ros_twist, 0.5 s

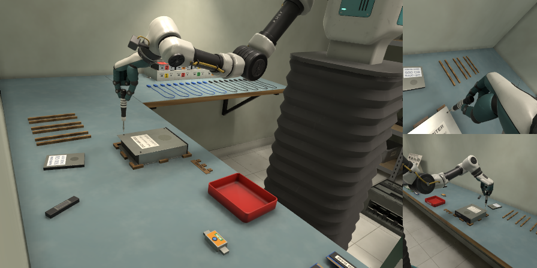R 553 -414 970, 7 -4 -100, 34 -94 6, 3, tips 18 34 124, 16 61 126, 6 43 66, -9 41 59, -20 38 55. Base. Camera 978 338 1226, -66 -64 -40, -72 68 9

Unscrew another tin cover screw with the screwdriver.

twist: {linear: {x: 0.002, y: 0.007, z: 0.002}, angular: {x: -0.01, y: 0.00, z: -1.34}}
gripper: {position: 0.000}
thumb: {thumb_x: 0.000, thumb_y: 0.000, thumb_z: 0.000}
index: {index_x: 0.000, index_y: 0.000, index_z: 0.000}
middle: {middle_x: 0.000, middle_y: 0.000, middle_z: 0.000}
ring: {ring_x: 0.000, ring_y: 0.000, ring_z: 0.000}
little: {little_x: 0.000, little_y: 0.000, little_z: 0.000}
cmd_vel: {linear: {x: 0.000, y: 0.000}, angular: {z: 0.000}}
